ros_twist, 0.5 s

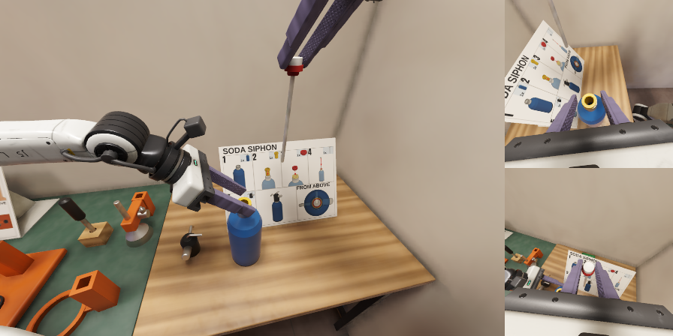R 501 50 522, 58 44 -69, 61 -80 0, 31. L 411 121 243, 39 -56 -73, -82 -57 0, 58. Base. Camera 154 24 542, 77 23 -60, 28 -96 0

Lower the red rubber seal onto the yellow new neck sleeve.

right_twist: {linear: {x: -0.093, y: 0.075, z: -0.045}, angular: {x: 0.00, y: 0.00, z: 0.15}}
right_gripper: {position: 0.021}
left_twist: {linear: {x: -0.027, y: 0.072, z: 0.072}, angular: {x: 0.20, y: 0.11, z: -0.17}}
left_gripper: {position: 0.076}
cmd_vel: {linear: {x: 0.000, y: 0.000}, angular: {z: 0.000}}
